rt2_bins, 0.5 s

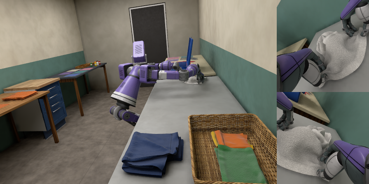R 668 -335 17, 1 1 -100, 99 12 1, 26, tips 15 27 124, 21 67 125, 4 69 125, -13 66 122. L 664 -144 17, 2 0 -100, -95 30 -2, 12, tips 16 -38 122, 21 -63 124, 4 -65 124, -13 -64 122. Base. Camera -1120 -1620 608, 57 77 -28, 78 -61 -12

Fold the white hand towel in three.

0 128 128 128 128 128 128 255 129 139 125 128 120 126 128 122 127 128 125 128 128 128 128 128 128 128 255 129 120 125 128 134 127 128 133 127 128 130 128 128 128 128
